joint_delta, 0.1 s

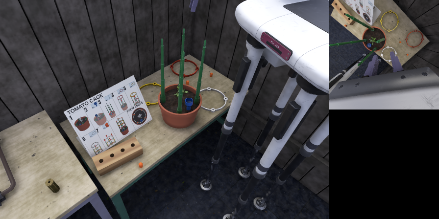R joints 32 121 -51 103 -50 104 16, 533 227 675, 4 17 -98, 96 -27 -1, 34. Torso joints 682. Base. Camera -460 745 1153, 63 -23 -74, -35 -94 0

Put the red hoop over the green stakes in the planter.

R501502504502502500503500 B519502495
